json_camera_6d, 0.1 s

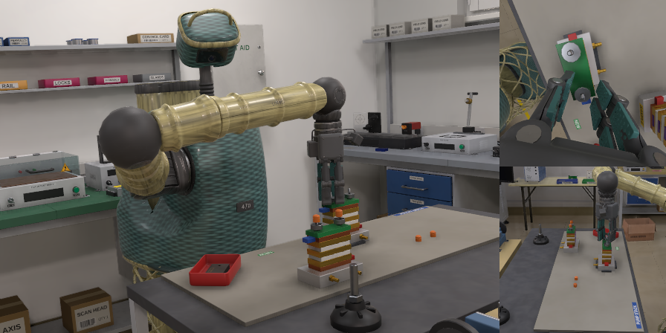R 191 66 1364, 7 99 16, 5 15 -99, 37. Camera 410, -6 -99 -15
{"arm": {"position": [0.191, 0.066, 1.364], "rotation": [0.997, -0.072, 0.036, 0.047, 0.155, -0.987], "gripper": 0.037}}

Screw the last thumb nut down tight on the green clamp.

{"arm": {"position": [0.191, 0.066, 1.363], "rotation": [0.997, -0.072, 0.036, 0.047, 0.155, -0.987], "gripper": 0.000}}
